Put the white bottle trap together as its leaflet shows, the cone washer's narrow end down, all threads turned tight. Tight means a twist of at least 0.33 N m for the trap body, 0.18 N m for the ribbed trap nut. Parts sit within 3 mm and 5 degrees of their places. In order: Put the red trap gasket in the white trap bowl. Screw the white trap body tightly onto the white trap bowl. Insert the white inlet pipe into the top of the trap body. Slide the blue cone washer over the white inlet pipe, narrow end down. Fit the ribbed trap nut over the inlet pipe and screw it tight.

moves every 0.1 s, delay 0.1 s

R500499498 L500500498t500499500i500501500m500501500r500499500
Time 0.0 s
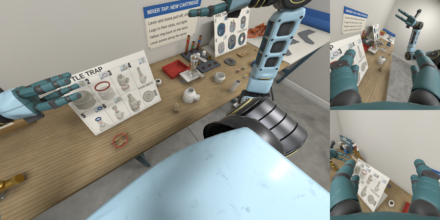C558 R526521354405507529528487595112t519434631i519566631m481566631r481434631e588587309 L439554300576507565561457433112t519566631i519434631m481434631r481566631e404596204 E464558

R498503502503500499500 L501505497501500501500t500488500i500512500m500512500r500488500
R496509508509500497500 L502513495502500502500
R492519517516500493500 L504526492503500505500t500489500i500511500m500511500r500489500
R488528524523501489500 L506539489502501508500t500491500i500510500m500510500r500490500
R484537532529502482500 L507551487501502514500t500490501i500515502m500515502r500485502
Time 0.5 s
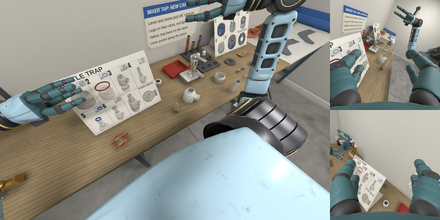C558 R525525358405508530527475593112t519434631i519566631m481566631r481434631e587588309 L440560299576508565562460432092t519554631i519446631m481446631r481554631e405598201 E464558

R481545537534504475500 L508561485498502520500t500496500i500504500m500504500r500496500
R479550539536506467500 L509567484494503526500t500494500i500509500m500509500r500491500
R480553538535509460500 L510570484489504532500t500481498i500529496m500529496r500471496
R482552534531510456500 L509568486485506536500t500493500i500510500m500510500r500490500
R484550529526510453500 L508564488481507539500t500506499i500492499m500492499r500508499
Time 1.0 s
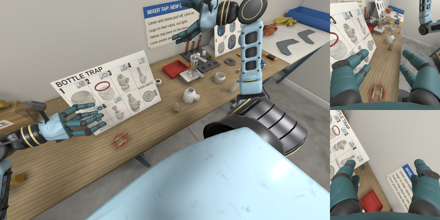C558 R517545374415529544511427567112t519434631i519566631m481566631r481434631e588588308 L443587293571537560570478432054t519537631i519467632m481467632r481533632e406599191 E464558

R486548523520509452500 L506559491479507540500t500513500e485485527
R487546518515509451500 L505554494477507540500e490489541
R490541512510508455500 L504547496477507537500
R496534507507507462500e509430517 L503539497478506534500
R502527503504506469500e491469518 L502534498479506530500
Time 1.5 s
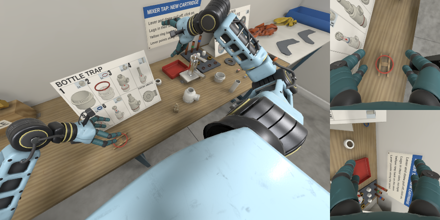C558 R511565384453561564463421548112t519434631i519566631m481566631r481434631e596568313 L445612290542584534569495428078t519547631i519453631m481453631r481547631e401593201 E464558

R503521501502505475500e478503519 L503530498480505528500
R500516499500504479500e472519520 L504529500480505526500e510490550
R498510499500503486500 L503524500483505523500e507486544
L501518500486504518500e504483536
L500510498491502511500e502486523
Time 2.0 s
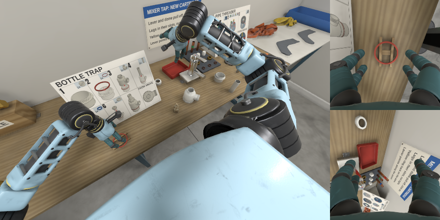C558 R512573385477570567443434549112t519434631i519566631m481566631r481434631e590564320 L446624289510599508565500424079t519548631i519452631m481452631r481548631e403590221 E464558

R500499497500500499500 L500504498496501506500
hold
hold
hold
hold
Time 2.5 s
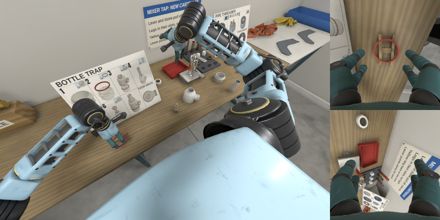C558 R512574385479571568442436550112t519434631i519566631m481566631r481434631e589564320 L446627289499600500563501422079t519548631i519452631m481452631r481548631e404586227 E464558

hold
R501498497 L500500498
hold
R500498497
L500499498
hold
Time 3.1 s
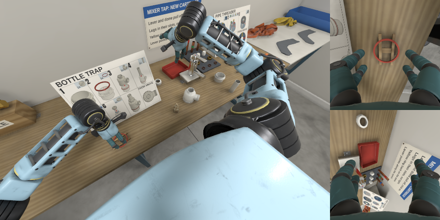C558 R512574384479571568442436550112t519434631i519566631m481566631r481434631e589564320 L446627289500600500563501422079t519548631i519452631m481452631r481548631e404586227 E464558

R500499498
hold
L500500498
L500505498e498497500
L501511497500500499500e496495499
L501517496e496496498
L501520496
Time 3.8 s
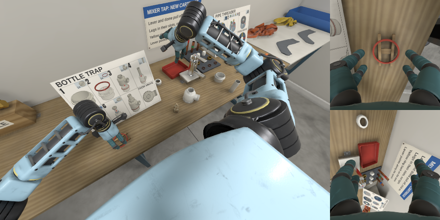C558 R512574384479571568442436550112t519434631i519566631m481566631r481434631e589564320 L446629289500600500563500422079t519548631i519452631m481452631r481548631e403585226 E464558

L501521496
L500520497
L500517498
L500513499
L500508499
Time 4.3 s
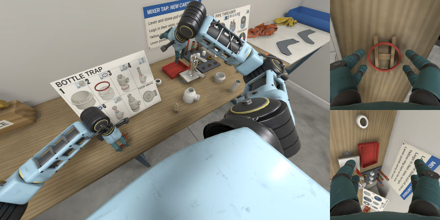C558 R512573384479571567442436550112t519434631i519566631m481566631r481434631e589564320 L446637288500600500563500423079t519548631i519452631m481452631r481548631e403586225 E464558

hold
hold
hold
Lt500489500i500511500m500511500r500489500
Lt500488500i500512500m500512500r500488500
Lt500488500i500512500m500512500r500488500
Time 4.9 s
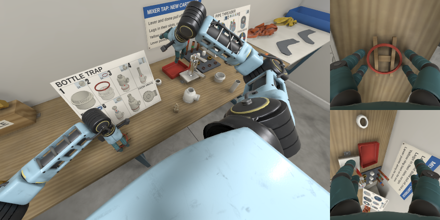C558 R512573384479571567442436550112t519434631i519566631m481566631r481434631e589564320 L446639288500600500563500422070t519543631i519456631m481456631r481544631e403587224 E464558

Lt500497500i500506500m500506500r500494500
Lt500485498i500524496m500525496r500476496
Lt500472493i500544486m500544486r500457486
Lt500464488i500552477m500552477r500448477
hold
Lt499467489r500450478
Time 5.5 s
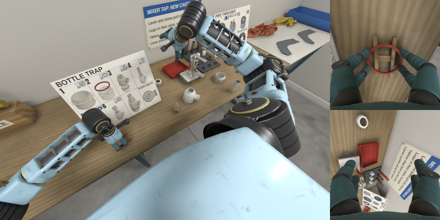C558 R512573384479571567442436550112t519434631i519566631m481566631r481434631e589564320 L446639288500600500563500422057t520536630i519463631m481463631r481536631e403587224 E464558

Lt499469490i500550479m500550479r500452479
Lt499470491i500548480m500548480r500453481
Li500547481m500547481r500454482
Lt498471492r500455482
Li500547482m500546482
R500498498 L500499499i500546482r500455483
R500492498 L500491498i500547482
R500484498 L500481498501500500500
R500473499 L499469498510500501500i501547481m501547481r501454482
R500466499 L498460499521500502500
R500465499 L497450504531500504500
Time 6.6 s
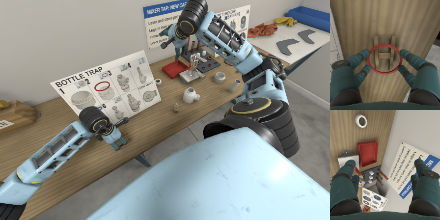C558 R512571384479571567442436550112t519434631i519566631m481566631r481434631e587564321 L446636288500600501563500422057t519536630i519462631m481462631r481536631e402585224 E464558

R499469498 L496444510536499504500e483490474
R500480498 L495445518533499504500
L493449523527500503500
R500497499 L493452518519500502500
L494453508514500501500
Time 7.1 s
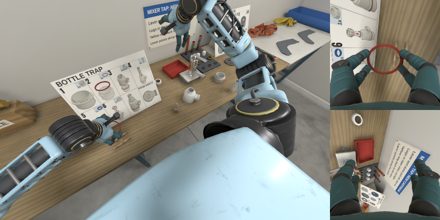C558 R512558384479571567442436550112t519434631i519566631m481566631r481434631e582563325 L444613294495589545563538432057t519536630i519462631m481462631r481536631e396581216 E464558

L495458500509500501500
L495464497
L497477498
L498488499501500500500
hold
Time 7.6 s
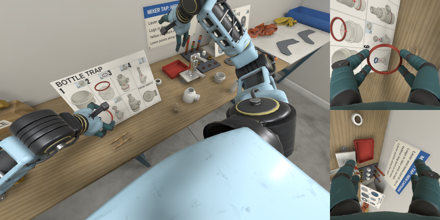C558 R512558384479571568442436549112t519434631i519566631m481566631r481434631e582563325 L442596297494582556562548437057t519536630i519462631m481462631r481536631e393575216 E464558

hold
hold
hold
B500497499
B500491496
Li501547481m501547481r501454482 B500483492
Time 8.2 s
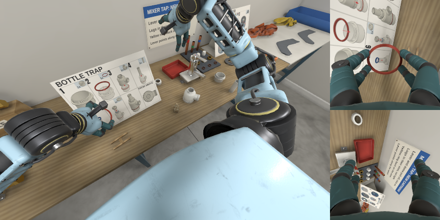C558 R512558384479571568442436550112t519434631i519566631m481566631r481434631e582563325 L442595297494582557562548438057t519536630i519462631m481462631r481536631e393575216 E464558

R503500501500500501500 Li501547481m501547481r501454482 B501476488
Li501547481m501547481r501454482 B501469485
R504501501 Li501547481m501547481r501454482 B501462482
Li501547481m501547481r501454482 B500456479
Li501547481m501547481r501454482 B500450476
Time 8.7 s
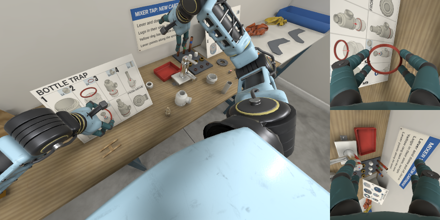C558 R512558384479571568442435549112t519434631i519566631m481566631r481434631e583563325 L442595297494582557562548438057t519536630i519462631m481462631r481536631e393575216 E464558

Li501547481m501547481r501454482 B500445473
Li501547481m501547481r502454482 B500441471
Li502547481m502547481r502454482 B500438470
Li502547481m502547481r502454482 B500435469
Li502547481m502547481r502454482 B500432467
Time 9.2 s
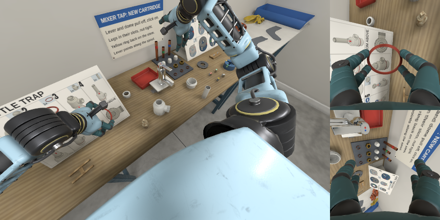C558 R512558384479571568442435550112t519434631i519566631m481566631r481434631e583563325 L442595297494582557562548438057t519536630i519462631m481462631r481536631e393575216 E464558

Li502547481m502547481r502454482 B500430466
Li502547481m502547481r502455482 B500430466
Li502547481m502547481r502455482 B500431467
Li502547481m502547481r502454482 B500432467
Li502547481m502547481r502454482 B500433468
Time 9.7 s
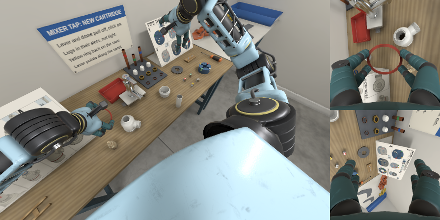C558 R512559384479571568442435550112t519434631i519566631m481566631r481434631e587563326 L442595296494582557562548438057t519536630i519462631m481462631r481536631e395575219 E464558

Li502547481m502547481r502454482 B500436469
Li502547481m502547481r502454482 B500440471
Li502547481m502547481r502455482 B500444473
Li502547481m502547481r502455482 B500449475
Li502547481m502547481r502455482 B500454477
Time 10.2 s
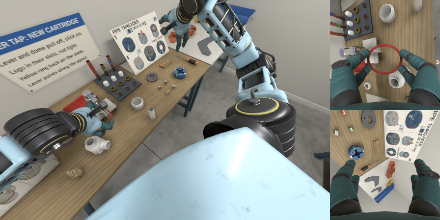C558 R512559384479571567442435550112t519434631i519566631m481566631r481434631e585563325 L442595296494582557562548438057t519536630i519462631m481462631r481536631e394575218 E464558

Li502547481m502547481r502454482 B500460480
Li502547481m502547481r502454482 B501466484
Li502547481m502547481r502454482 B501474488
Li502547481m502547481r502455482 B500481491
Li502547481m502547481r502455482 B500488494
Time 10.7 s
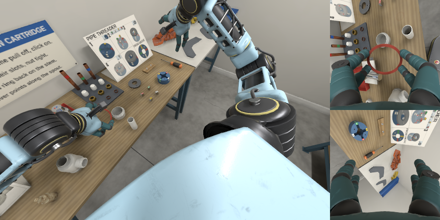C558 R512559384479571567442435550112t519434631i519566631m481566631r481434631e581563324 L441595296493582557562548438057t519536630i519462631m481462631r481536631e392575215 E464558

Li502547481m502547481r502455482
Li502547481m502547481r502454482
Li502547481m502547481r502454482
Li502547481m502547481r502454482
Li502547481m502547481r502455482
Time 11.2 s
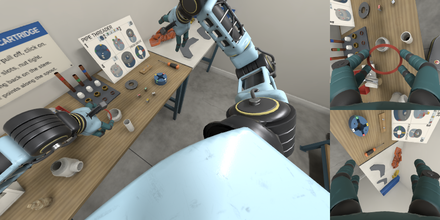C558 R512558384479571568442435549112t519434631i519566631m481566631r481434631e582563325 L442595296494582557562548438057t519536630i519462631m481462631r481536631e392575215 E464558

Li502547481m502547481r502455482
Li502547481m502547481r502455482
Li502547481m502547481r502454482
Li503547481m503547481r503454482
Li503547481m503547481r503454482
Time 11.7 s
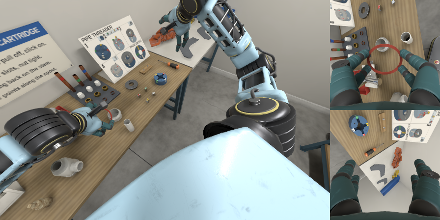C558 R512559384479571568442435550112t519434631i519566631m481566631r481434631e582563325 L442595297494582557562548438057t519536630i519462631m481462631r481536631e393575216 E464558

Li503547481m503547481r503455482
Li503547481m503547481r503455482
Li503547481m503547481r503455482
L498501503500498499500i503547481m503547481r503454482
L495503510500495496500i503547481m503547481r503454482
L491508521499490493500i503547481m503547481r503454482
L488513530497484489500i503547481m503547481r503455482
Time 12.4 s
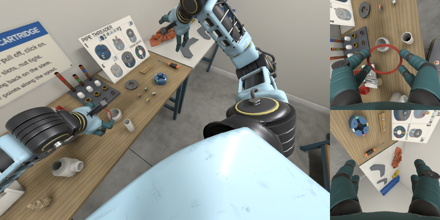C558 R512558384479571568442435549112t519434631i519566631m481566631r481434631e583563325 L441595298494582557564547439057t519536630i519462631m481462631r481536631e393575216 E464558

L484521539493478486500i503547481m503547481r503455482
L481529547488473484500i503547481m503547481r503455482
L481538548481470483500i503547481m503547481r503454482
L483545544475469484500i503547481m503547481r503455482
L487546532472470487500i503547481m503547481r503455482
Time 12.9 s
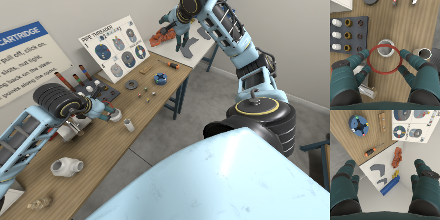C558 R512558384479571568442435549112t519434631i519566631m481566631r481434631e583563325 L435605314495590543587525458057t519536630i519462631m481462631r481536631e400578228 E464558

L492544520472474490500i503547481m503547481r503455482
L496536509476479494500i503547481m503547481r503455482
L499527503481485496500i503547481m503547481r503455482
L500517499488490499500i503547481m503547481r503455482
L500508499494495500500t498471493i503547481m503547481r503455482
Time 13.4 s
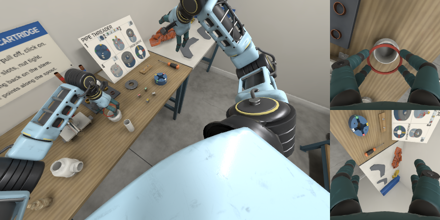C558 R512558384479571568442435550112t519434631i519566631m481566631r481434631e583563324 L431623323500600505599501487057t519536630i519462631m481462631r481536631e414576245 E464558

Li503547481m503547481r503455482
Li503547481m503547481r503455482
Lt499470492i503547480m503548480r503454481
Li503548480m503548480r503454481
Li503548480m503548480r503454481
L501501499i503548480m503548480r503454481
L502503501i503547480m503548480r503454481
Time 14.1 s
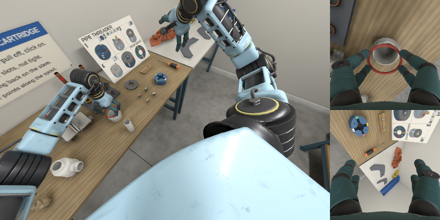C558 R512558384479571568442435549112t519434631i519566631m481566631r481434631e583563324 L431625323500600500600500491057t519536630i519463631m481463631r481537631e416576248 E464558

L503505502i503547480m503548480r503454481
L502506501i503547480m503548480r503454481
L501506500i503547480m503548480r503454481
L500506499i503547481m503547480r503454481
L500506498i503547481m503547480r503454481
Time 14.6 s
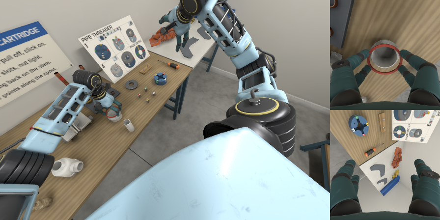C558 R512558384479571568442435550112t519434631i519566631m481566631r481434631e582563324 L432627324500600500600500491057t519536630i519463631m481463631r481537631e417576248 E464558

L500505498i503547480m503547480r503454481
L500505498i503547480m503547480r503454481
L500504498i503547480m503547480r503454481
L500505498i503547481m503547480r504454481
L499505499i504547481m503547480r504454481
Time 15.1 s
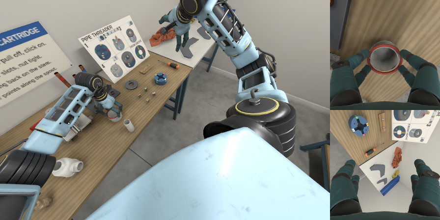C558 R512558384479571568442435549112t519434631i519566631m481566631r481434631e583563324 L432629324500600500600500491057t519536630i519463631m481463631r481537631e418577248 E464558

L499505499i504547481m504547481r504454482
L500505499i504547481m504547481r504454482
L500506498i504547481m504547481r504454482
L500507498i504547481m504547481r504454482
L500508498i504547481m504547481r504454482
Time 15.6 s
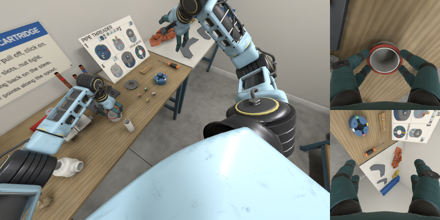C558 R512558384479571568442435549112t519434631i519566631m481566631r481434631e582563325 L432631324500600500600500491057t519536630i519463631m481463631r481537631e418577248 E464558

L500509499i504547481m504547481r504454482
L500509499i504547481m504547481r504454482e505506500
L500510499i504547481m504547481r504454482
L500509498i504547481m504547481r504454482
Li504547481m504547481r504454482
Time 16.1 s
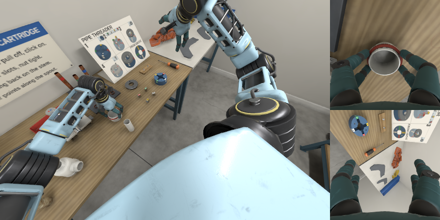C558 R512558384479571568442435549112t519434631i519566631m481566631r481434631e582563325 L432633324499600500600501491057t519536630i519463631m481463631r481536631e419578249 E464558

hold
hold
L500504498
L500500498t500477495i500537489m500537489r500464489
L500499499t500492499i500513498m500513498r500487498
Lt500501500i500499500m500499500r500501500
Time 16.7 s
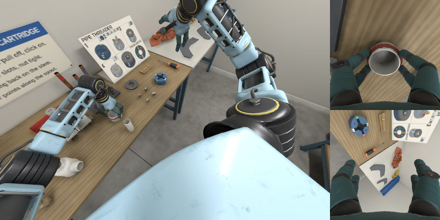C558 R512558384479571568442435550112t519434631i519566631m481566631r481434631e582563325 L432633324499600500600501491057t520536630i519463631m481462631r481537631e419578249 E464558

Lt499503500i500497500m500497500r500503500
Lt499505500i500496500m500495500r500505500
Lt499509500i500492500m500492500r500509500
Lt500509500i500492500m500492500
Lt500505500i500496500m500496500r500505500
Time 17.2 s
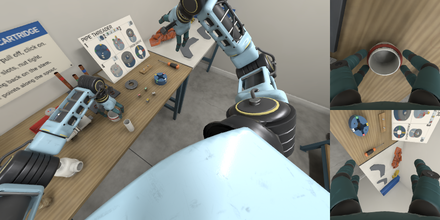C558 R512558384479571568442435549112t519434631i519566631m481566631r481434631e582563325 L432633324500600500600500491072t519544631i519456631m481455631r481544631e419578248 E464558

Lm500499500r500501500
Lt500499500i500501500m500501500
L500498498
L500490498m500501500
L500479498501499500500t500493501i500506500m500506500r500494500
L499464496506494500500t500487501i500512500m500512500r500488500
L499452493512488501500t500487500i500512500m500512500r500488500
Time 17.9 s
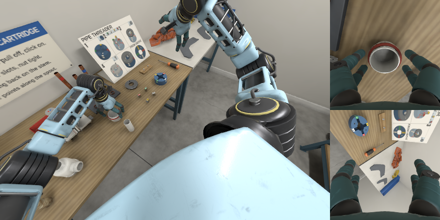C558 R512558384479571568442435550112t519434631i519566631m481566631r481434631e582563324 L432630324500600500600501491075t519545631i519454631m481454631r481546631e418578248 E464558

L497443484518481501500t500490500i500511500m500511500r500489500e471503474
L496440473521477500500t500491498i500514498m500514498r500486498
L493447458521475499500t500498500i500504500m500504500r500496500
L490458446519475498500t500490498i500515497m500515497r500485497e464508447
L486475434516474497500t500502501i500498501m500498501r500502501e464506437
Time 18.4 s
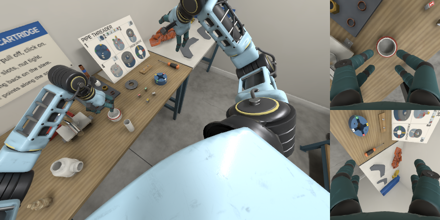C558 R512558384479571567442435549112t519434631i519566631m481566631r481434631e583563324 L431610319496598521599501513043t519530630i519470631m481470630r481530631e406579236 E464558

L483488427512473496500r500503501
L476497426506472495500
L468499430501471494500
L459500436495471493500i500498500r500502500
L452500440490471493500e485478444
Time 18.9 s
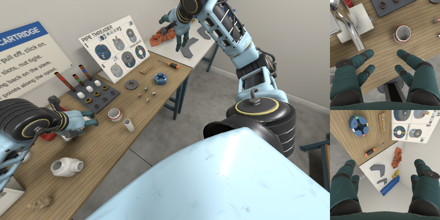C558 R512558384479571568442435549112t519434631i519566631m481566631r481434631e583563325 L423601290488592537585490552044t519531631i519470631m481470631r481530631e394581209 E464558

L450501441485472491500e487472448
L451503441483473490500
L456508446483475488500
L461514455484478488500
L472520470486482489500
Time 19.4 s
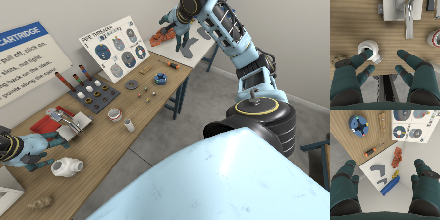C558 R512559384479571568442435549112t519434631i519566631m481566631r481434631e583563325 L403603265490598516557493582046t519531631i519469631m481469631r481531631e389571186 E464558

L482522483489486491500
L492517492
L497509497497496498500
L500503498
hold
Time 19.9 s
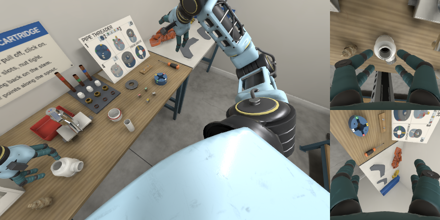C558 R512559384479571568442435549112t519434631i519566631m481566631r481434631e583563325 L396610257500600501540499592046t519531631i519469631m481469631r481531631e390570182 E464558

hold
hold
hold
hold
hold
